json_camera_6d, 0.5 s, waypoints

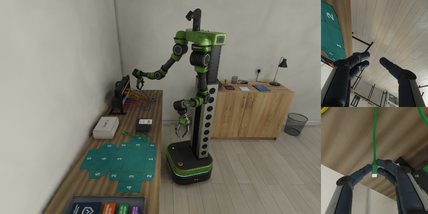R -267 -241 2288, -8 87 49, -71 29 -64, 8, tips 0 -13 145, 12 11 146, -12 12 147. L 159 218 1359, -24 97 4, 93 21 30, 22, tips 0 20 146, 12 -19 147, -12 -19 147. Base. Camera 1706, -1 -89 -46
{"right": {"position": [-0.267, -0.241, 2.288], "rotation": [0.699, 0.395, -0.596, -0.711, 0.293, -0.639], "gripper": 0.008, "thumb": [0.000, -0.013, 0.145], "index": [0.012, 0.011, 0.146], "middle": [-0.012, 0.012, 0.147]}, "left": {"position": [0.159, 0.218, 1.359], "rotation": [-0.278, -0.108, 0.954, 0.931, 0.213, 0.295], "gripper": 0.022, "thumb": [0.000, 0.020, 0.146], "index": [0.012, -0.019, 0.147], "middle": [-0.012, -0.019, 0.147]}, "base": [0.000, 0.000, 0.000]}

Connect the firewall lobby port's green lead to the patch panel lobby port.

{"right": {"position": [-0.272, -0.330, 2.195], "rotation": [0.890, 0.272, -0.366, -0.449, 0.376, -0.811], "gripper": 0.000, "thumb": [0.000, -0.005, 0.142], "index": [0.012, 0.005, 0.144], "middle": [-0.012, 0.005, 0.144]}, "left": {"position": [0.159, 0.218, 1.359], "rotation": [-0.278, -0.110, 0.954, 0.931, 0.213, 0.296], "gripper": 0.022, "thumb": [0.000, 0.020, 0.146], "index": [0.012, -0.019, 0.147], "middle": [-0.012, -0.019, 0.147]}, "base": [0.000, 0.000, 0.000]}
